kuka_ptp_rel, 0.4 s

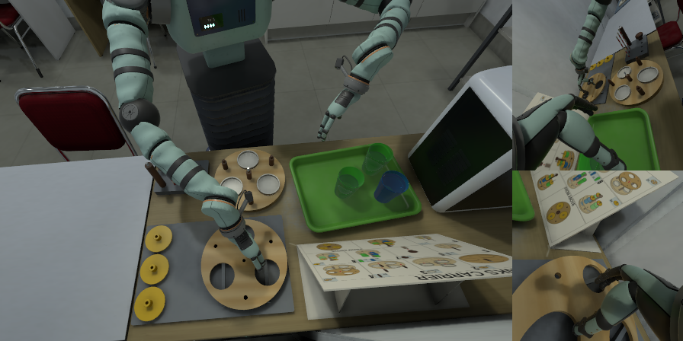R joints 63 25 -63 47 61 -44 40, 657 -132 50, 0 0 -100, 97 25 0, 67, tips 13 -1 105, 20 80 105, 6 79 105. L joints 41 69 -41 118 98 -65 7, 432 198 204, 0 0 -100, -49 87 0, 81, tips 13 10 103, 18 -89 104, 3 -89 105. Torso joints 270. Base. Camera 829 -149 756, -51 14 -85, 34 94 -4

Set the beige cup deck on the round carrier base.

R: PTP_REL {A1 1.64, A2 5.65, A3 0.19, A4 10.81, A5 -0.47, A6 -6.21, A7 7.34}
L: PTP_REL {A1 2.85, A2 3.39, A3 2.27, A4 3.32, A5 3.47, A6 -1.83, A7 3.02}
SET_torso({t1 -25.7})
